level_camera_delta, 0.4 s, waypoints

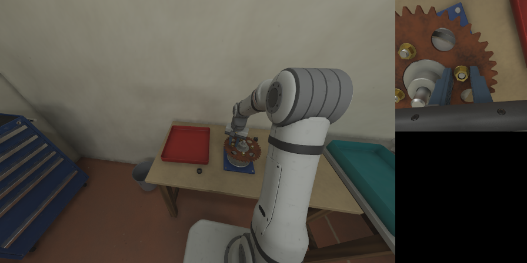R 204 556 513, 0 100 0, -90 0 43, 24. Base. Head 10 42. Camera 703, 0 67 74, 100 0 0

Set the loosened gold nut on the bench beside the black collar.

R499500500500602501500 B500500500 E499500
